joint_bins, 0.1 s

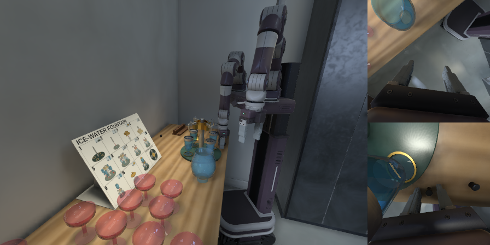R joints -52 42 62 77 -7 -1 -112, 233 37 17, 0 0 -100, -16 -99 0, 40. L joints 50 18 27 113 0 21 60, 269 436 242, 1 1 -100, -94 -34 -1, 73. Torso joints 842. Base. Camera 622 1030 507, -12 -95 -30, -99 12 1

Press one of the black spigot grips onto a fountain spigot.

128 128 128 128 128 128 128 1 128 128 128 128 128 128 128 198 128 128 128 128
